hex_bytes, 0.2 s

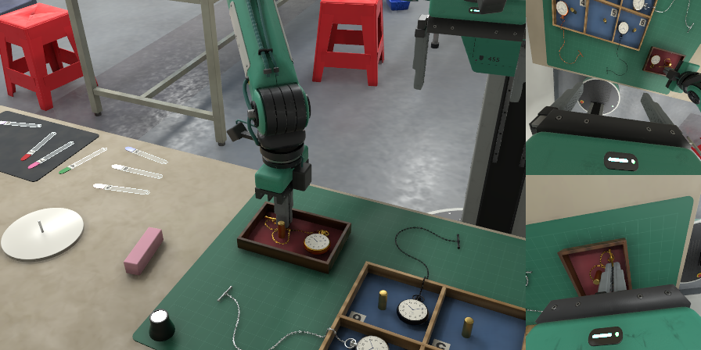R 6 630 783, 0 100 0, 44 0 90, 3. L 249 349 696, 0 100 0, -92 0 39, 110. Camera 650, -3 57 82, 100 5 0

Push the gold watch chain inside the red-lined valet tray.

800800800800800800D62800800800800800800000
